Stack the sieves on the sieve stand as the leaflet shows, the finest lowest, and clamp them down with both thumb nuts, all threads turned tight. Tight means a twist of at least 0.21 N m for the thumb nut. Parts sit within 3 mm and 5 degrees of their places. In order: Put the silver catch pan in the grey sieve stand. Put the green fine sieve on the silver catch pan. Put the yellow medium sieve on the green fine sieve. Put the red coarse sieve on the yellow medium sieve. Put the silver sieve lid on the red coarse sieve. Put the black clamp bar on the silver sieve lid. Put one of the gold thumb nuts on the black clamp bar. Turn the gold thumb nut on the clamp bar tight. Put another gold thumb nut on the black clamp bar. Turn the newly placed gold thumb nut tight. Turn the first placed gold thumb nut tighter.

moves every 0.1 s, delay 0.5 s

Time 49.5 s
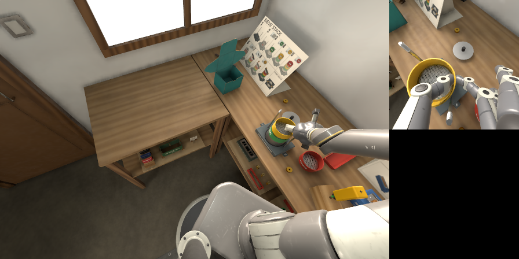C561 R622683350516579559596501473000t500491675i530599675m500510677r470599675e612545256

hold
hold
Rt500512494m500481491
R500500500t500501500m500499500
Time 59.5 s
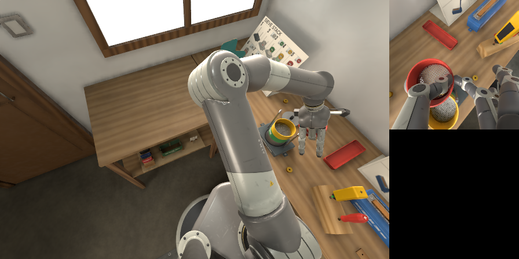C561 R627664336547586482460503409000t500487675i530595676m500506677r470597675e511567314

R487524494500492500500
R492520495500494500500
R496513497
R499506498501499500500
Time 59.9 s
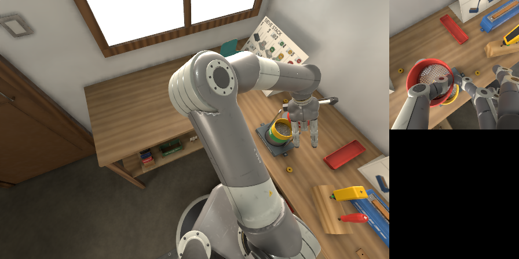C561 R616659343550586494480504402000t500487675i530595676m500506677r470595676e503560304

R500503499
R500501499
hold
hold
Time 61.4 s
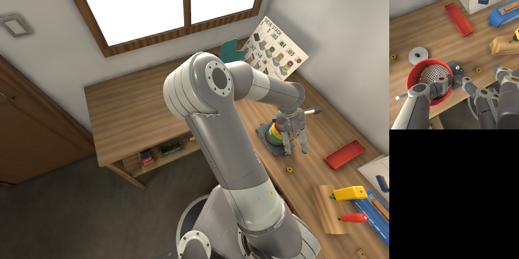C561 R610671340550586497491502400000t500487675i530595676m500506677r470595676e501559302

Rt500524487m500466479
hold
R500500500
hold
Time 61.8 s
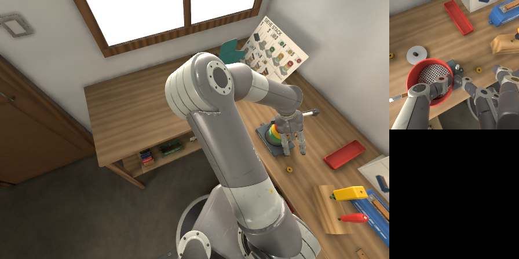C561 R610674340550586497491502400000t500487675i530595676m500506677r470595676e502560303

hold
hold
Rt500512494m500482491
R500499500t500500501m500499500
R500498500t500499500m500501500
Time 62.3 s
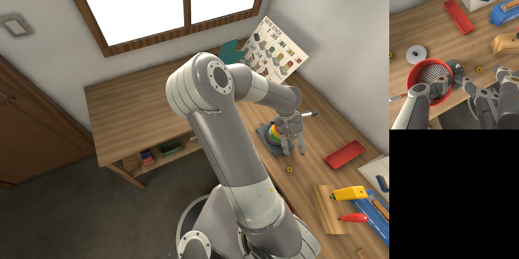C561 R610675340550586497491502400000t500487675i530595676m500506677r470595676e502561304

R500498500t500498500m500502500
R500497499t500497499m500503499
R500493499t500492500i500509496m500510500r500508496
R500485500500499500500t500483500i500519490m500520500r500517491
R500477500500496500500t500482501i500520488m500521501r500517490
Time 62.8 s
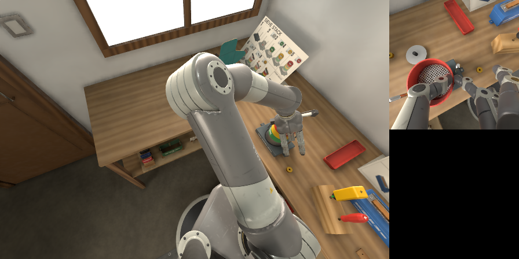C561 R610675340550586497491502400000t500486676i530595676m500508678r470595676e502561304

R503471503500488499500t500488500i500516489m500514500r500516489
R508471507501479498500i500512490m500506500r500514490
R515482514502474498500t500498500i500509493m500502500r500510492
R520494518502474498500r500506495
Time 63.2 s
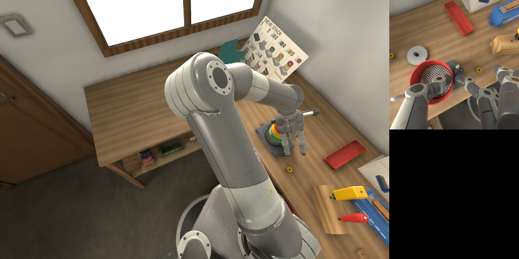C561 R610672340550586497492502400010t500481675i530600674m500514677r470599674e502560303

R518500518502479498500
R512504514501486499500
R509506511501490499500r500503497
R510507510501491499500i500500499
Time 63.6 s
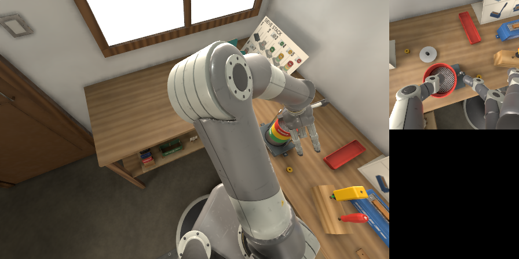C561 R612661343551585510515503401042t500466676i530620660m500531678r470621660e506549294

R511507510501491500500
R510506510502490500500i500502498r500503497
R509506509502490500500i500503497r500503497
R509507508501491500500i500503497r500503497
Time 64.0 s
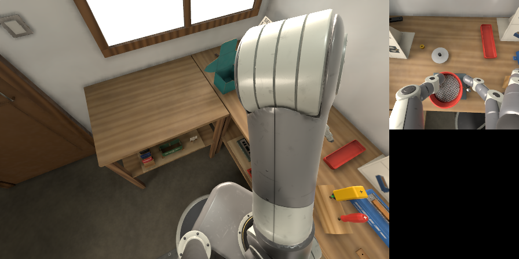C561 R618661350548584525541504409042t500466676i530624657m500532678r470620661e526536289

R508508508501492500500i500505496r500503497
R508507509501492500500i500503497
R508507509501492500500
R508508508501492500500i500504496
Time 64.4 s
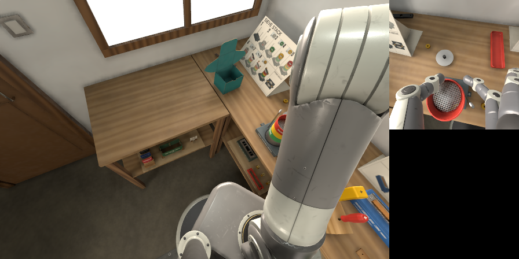C561 R623664355544583534556504417042t500466676i530621660m500532678r470618663e542533289

R508508508501492500500r500506495
R509508508501492500500i500505496
R510510509501491500500i500505496
R510512510501489500500r500505496
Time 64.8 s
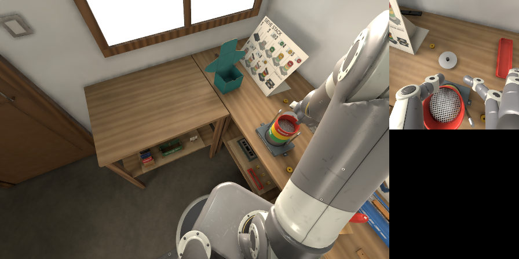C561 R627667359540582540566504425042t500466676i530621660m500532678r470616665e557532287

R511512511501489500500i500501499r500505496
R510513511501489500500i500501499r500505496
R510513511501489499500r500504496
R512517513502486499500
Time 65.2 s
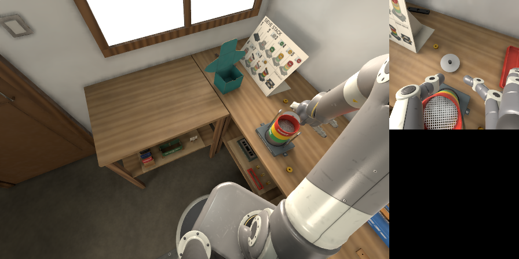C561 R631671363536582545574504433042t500466676i530623659m500532678r470618663e571534286

R514523517502482500500
R517527519502481500500
R515531520502481499500
R511536522502482499500
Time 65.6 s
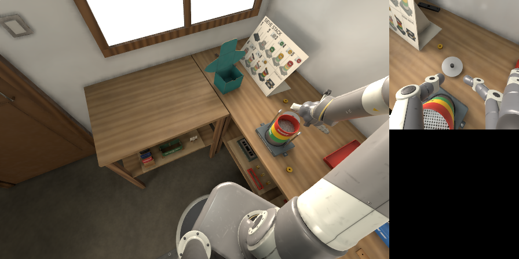C561 R636676368529581551585504447042t500466676i530623658m500532678r470622659e587539283

R507535520502486500500
R504529514501492500500
R500518508501496500500
R497509504
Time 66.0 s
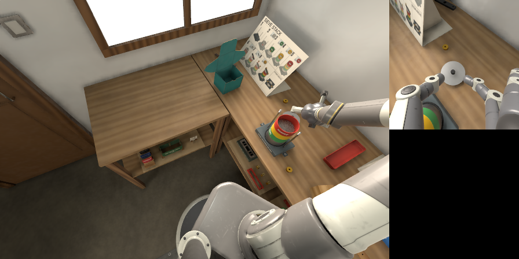C561 R642687377516579559596503471042t500466676i530623658m500532678r470624657e609551279

R499504501
R499502501
hold
R499501500
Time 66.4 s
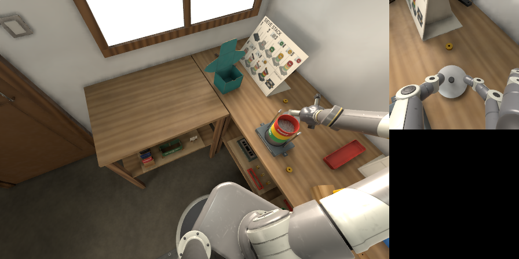C561 R644700384506578562599502488042t500466676i530623658m500532678r470624657e626571276

hold
hold
R500501500t500501500
R499507499499501499500t500505500m500496500
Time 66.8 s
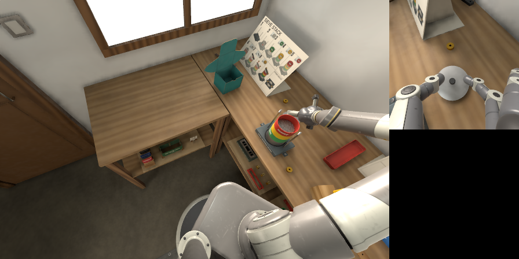C561 R644701385505578562599502489042t500466676i530623658m500532678r470624657e628574277

R499513499
R498514500499501499500t500505500m500496500
R499514499499501499500t500505500m500496500
R500510500499501499500t500505500m500496500
R500507500t500505500m500496500
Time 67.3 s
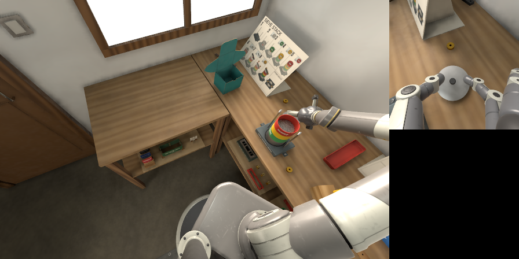C561 R644702385506578562599502489042t500466676i530623658m500532678r470624657e628575277

R500504500t500505500m500496500
R500503500t500505500m500496500
Rt500505500m500496500
Rt500499500m500496500
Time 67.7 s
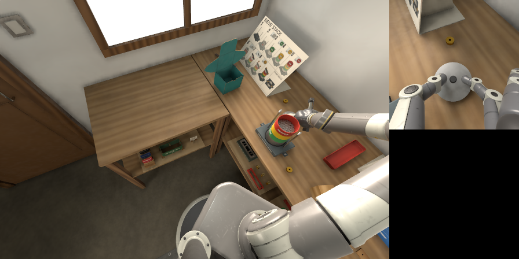C561 R644708385507579561599501487031t500472676i530623658m500527678r470624657e626576282

Rt500498500m500496500
Rm500496500
Rm500496500
Rm500496500
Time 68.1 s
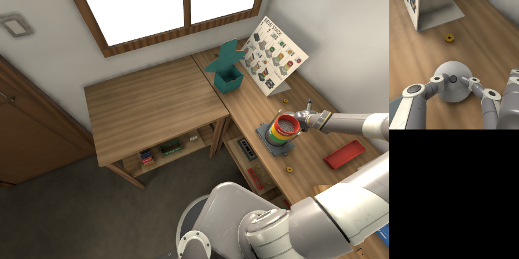C561 R644710385508579561599500487021t500478676i530623658m500522678r470624657e626578283

Rt500504499i500500499m500494498r500498502
R499498500t500508497i500496503m500490495r500493506
R499494500i500492506r500493506
R500490500t500508498i500493506m500490496r500492506
R501487500t500508498i500495503m500489496r500492506
R500485500i500498501r500492506
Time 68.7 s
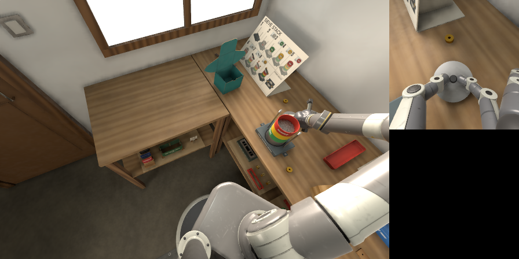C561 R644710385508579561599500487016t500477676i530623659m500516678r470624657e626578283

R500484500t500509497i500497502m500486495r500492505
R500485500t500511496i500493504m500483493r500492505
R500490499t500513495m500480491r500492505
R501494500t500514494m500478490r500492505
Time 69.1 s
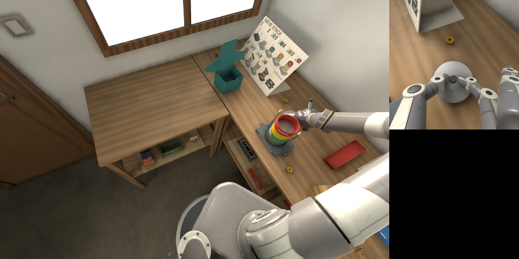C561 R644707385508579561599500487013t500479675i530611668m500515677r470616664e625576283

Rt500516494i500496502m500476489r500492504
R500499500i500495502r500495502
Rr500497501
Ri500496502r500497501
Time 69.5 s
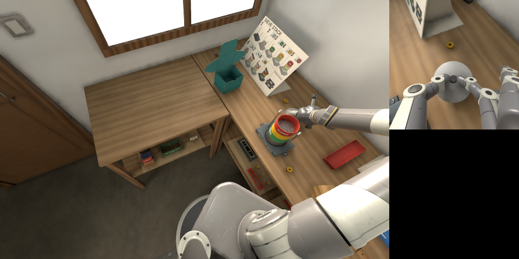C561 R644700385508579561599500487012t500479675i530605671m500515677r470606670e624571281

R499498500i500496502
R498489498501499501500
R497478494502498502500
R495467488
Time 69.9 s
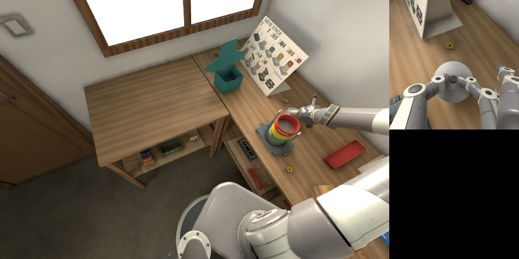C561 R644700385508579560599500487012t500480675i530600674m500515677r470598675e623570280

R492458486501498501500
R488454484
R487453480
R484455476499499501500
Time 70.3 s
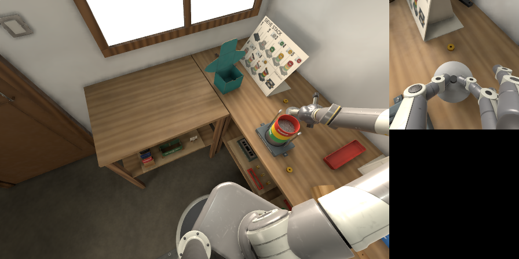C561 R643696384507579561599501488011t500480675i530595676m500515677r470595676e624569278

R481458474499498501500
R476465471500498501500
R470473468500498501500
R463483467500497501500
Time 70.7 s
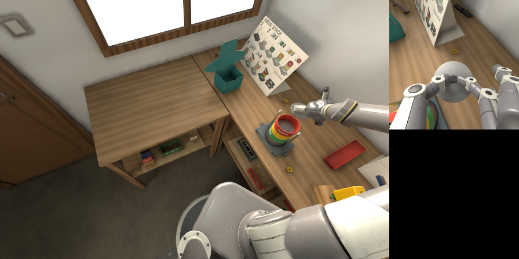C561 R639678377505578563599502489011t500480675i530595677m500515677r470595676e621558266

R458492469
R458500473500498501500
R459506478500498501500
R467508484500498501500
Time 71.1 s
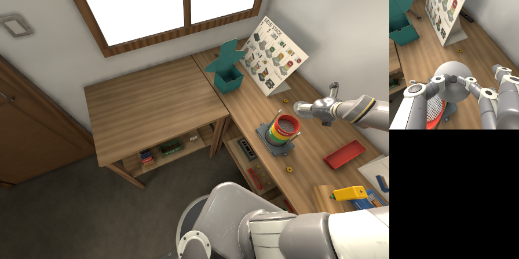C561 R630661365504578562600502491011t500480675i530595677m500515677r470595676e611543252

R477508489
R486506493499499501500
R493504497
hold
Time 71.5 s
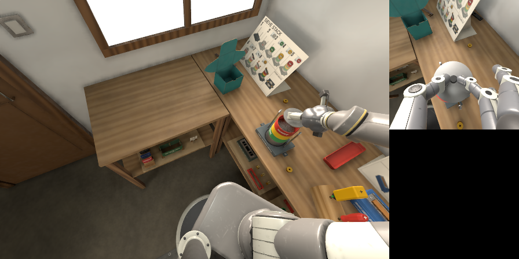C561 R612658352502578562600502494011t500480675i530595677m500515677r470595676e601534241

R500500500
hold
hold
hold
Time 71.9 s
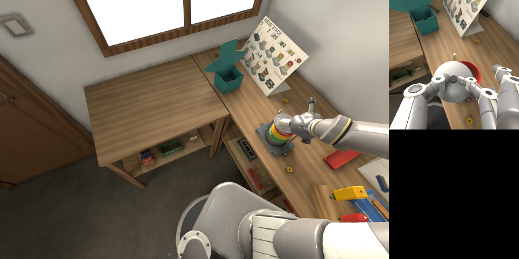C561 R603661348501579562600503495011t500480675i530595677m500515677r470595676e597532241

R504500502
R509501503500500499500
R513502505499501499500
R515504506499501499500
R514506506499501498500
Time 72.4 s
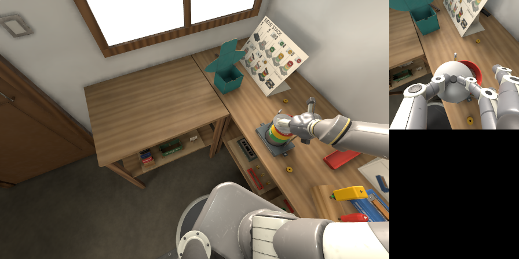C561 R602662348500579562600503496011t500480675i530595677m500515677r470595676e597532241

R511507504
R506506502
R503506500
R501506500
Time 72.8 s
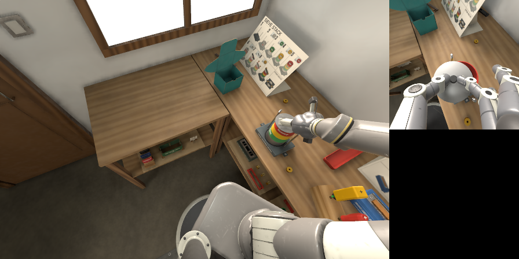C561 R606662349501579561600502495011t500480675i530595677m500515677r470595676e598533242

R500506500
R499504500
R499503499
R500502499
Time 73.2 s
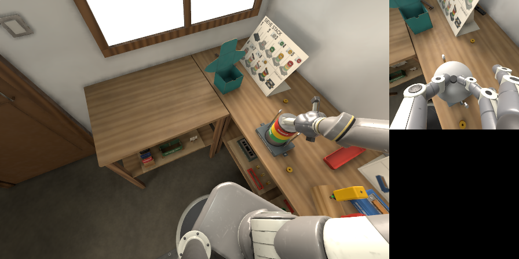C561 R611665351503580561600501494011t500480675i530595677m500515677r470595676e601535246

R500502500
hold
hold
hold
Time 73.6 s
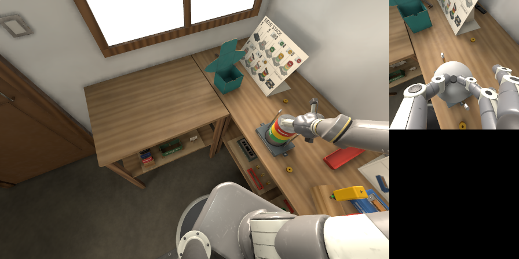C561 R611668351503579561600501494011t500480675i530595677m500515677r470595676e602536248

R500501500t500508497m500488495
R500500500t500499500m500499500
R500497500t500498500m500501500
R500494500t500497500m500502500
R500488500500501500500t500497500m500503500
R502483498501501499500t500492500i500509496m500510500r500508496
R510484492502502499500t500489500i500517491m500514500r500516491
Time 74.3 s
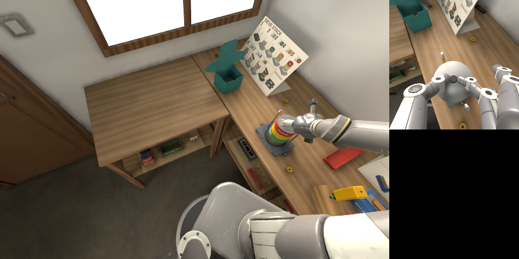C561 R611668351503579561600501494012t500480675i530595677m500515677r470595676e603536248

R519487485503503499500i500521487r500517490
R528489478503503499500i500518487r500516490
R533490475503503499500i500512491r500512492
R537490472503503499500i500508493r500510492
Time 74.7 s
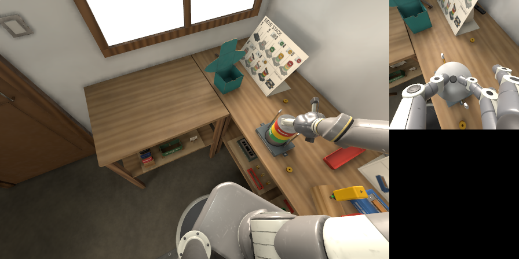C561 R611665351503579561600501493017t500477675i530595677m500518678r470595676e600534246

R540490469504503498500i500505496r500507494
R542490468505505498500
R542490468506508497500
R541491468507508497500
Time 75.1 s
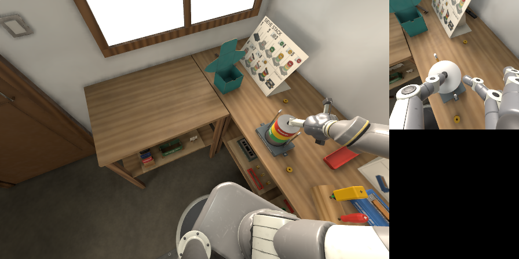C561 R617660346507578563599499490039t500467675i530613667m500530678r470611667e599534235

R541491468507508496500
R541491469506507497500
R537492472504504498500
R530494478502502499500e502520471
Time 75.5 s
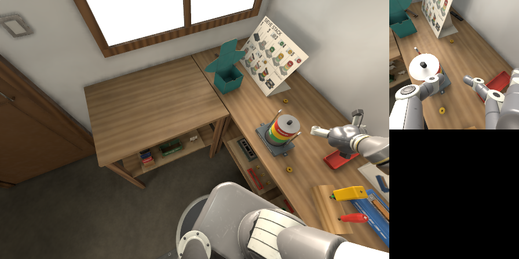C561 R636654332514573567599497483042t500466675i530625657m500532678r470623658e602539215

R521496485e501515480
R512498492500501500500e500508490
R504499498
hold
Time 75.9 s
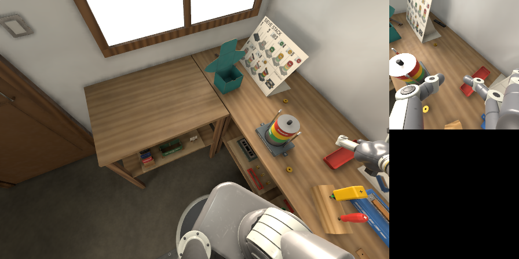C561 R655650318525566571596494472042t500466675i530625657m500532678r470624657e601546197

hold
Rt500503500i500501499m500497500r500498502
Rt500507502i500493506m500496501r500491508
Ri500491508m500496501
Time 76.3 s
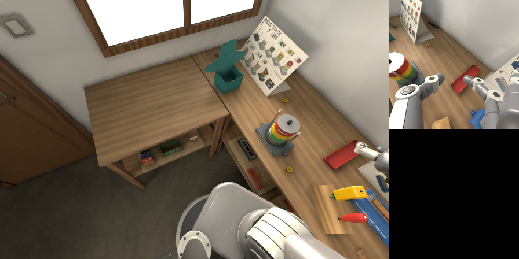C561 R665648310527564572595494470042t500466675i530624657m500532678r470624657e602554188

Rt500508501i500491508m500496501r500491507
Rt500510500i500490507m500495501r500490507
Rt500511499i500490507r500490507
Rt500510499i500490507m500495501r500490506
